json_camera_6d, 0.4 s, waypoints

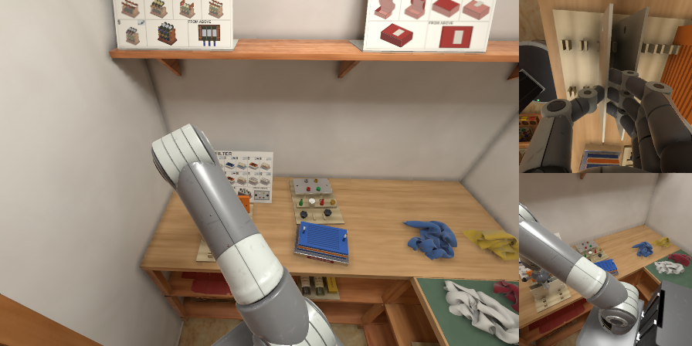R -168 244 1010, 0 69 72, 3 -72 69, 0, tips 0 -12 175, 30 10 178, 0 10 178, -30 10 178. Base. Head -35 41. Camera 1853, 0 -75 -66
{"arm": {"position": [-0.168, 0.244, 1.010], "rotation": [-1.000, -0.021, 0.021, 0.029, -0.722, 0.691], "gripper": 0.000, "thumb": [0.000, -0.012, 0.175], "index": [0.030, 0.010, 0.178], "middle": [0.000, 0.010, 0.178], "ring": [-0.030, 0.010, 0.178]}, "base": [0.000, 0.000, 0.000], "head": [-0.604, 0.720]}

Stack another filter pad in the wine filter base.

{"arm": {"position": [-0.155, 0.129, 0.907], "rotation": [-0.990, -0.141, 0.018, 0.115, -0.724, 0.680], "gripper": 0.000, "thumb": [0.000, 0.006, 0.166], "index": [0.030, 0.001, 0.174], "middle": [0.000, 0.000, 0.174], "ring": [-0.030, 0.000, 0.174]}, "base": [0.000, 0.000, 0.000], "head": [-0.603, 0.720]}
